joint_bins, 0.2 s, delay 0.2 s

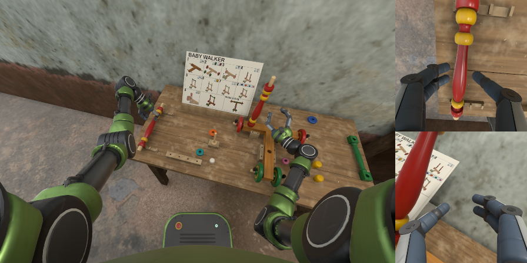R joints 39 2 90 78 -75 -27, 617 -400 204, 98 4 20, -7 -84 53, 39, tips 0 -29 145, 12 27 147, -12 28 147. L joints 11 43 48 37 -107 70, 679 275 86, 0 0 -100, -26 -96 0, 38, tips 0 28 146, 12 -27 147, -12 -27 147. Torso joints 589. Base. Head 0 57. Camera 104 -1 841, 54 0 -84, 0 -100 0

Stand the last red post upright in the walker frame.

128 128 127 128 128 128 80 128 128 128 128 128 128 128 128 128 128 128 128 128 128 128 77 128 128 128 128 128 128 128 128 128 128 128 128 128 128 128
